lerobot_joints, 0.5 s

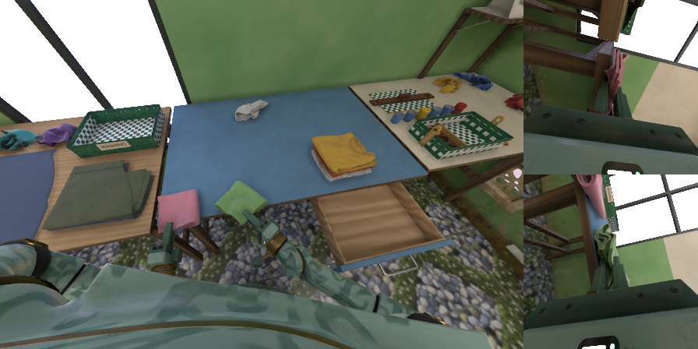R joints 15 18 -68 87 -125 -20 -118, 359 97 810, 58 81 -3, 3 1 100, 10. L joints 23 51 -108 100 -15 -137 99, 285 345 788, 95 30 -3, 3 0 100, 10. Torso joints 344. Base. Head 9 54. Camera 136 11 1370, 58 9 -81, 15 -99 0
{"right_j1.pos": 14.8, "right_j2.pos": 18.0, "right_j3.pos": -68.2, "right_j4.pos": 87.2, "right_j5.pos": -124.7, "right_j6.pos": -20.1, "right_j7.pos": -117.9, "right_grip.pos": 9, "left_j1.pos": 23.4, "left_j2.pos": 51.5, "left_j3.pos": -108.4, "left_j4.pos": 99.5, "left_j5.pos": -14.6, "left_j6.pos": -137.5, "left_j7.pos": 99.2, "left_grip.pos": 10, "t1.pos": 344.1, "forward.pos": 0.0, "left.pos": 0.0, "turn_left.pos": 0.0, "pan.pos": 8.7, "tilt.pos": 54.4}

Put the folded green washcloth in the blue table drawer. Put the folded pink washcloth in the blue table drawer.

{"right_j1.pos": -9.5, "right_j2.pos": 16.8, "right_j3.pos": -40.8, "right_j4.pos": 113.8, "right_j5.pos": -131.4, "right_j6.pos": 9.3, "right_j7.pos": -140.9, "right_grip.pos": 5, "left_j1.pos": 23.5, "left_j2.pos": 51.5, "left_j3.pos": -108.5, "left_j4.pos": 99.6, "left_j5.pos": -14.6, "left_j6.pos": -137.3, "left_j7.pos": 99.2, "left_grip.pos": 5, "t1.pos": 344.1, "forward.pos": -0.1, "left.pos": 0.0, "turn_left.pos": 0.0, "pan.pos": 8.7, "tilt.pos": 54.4}
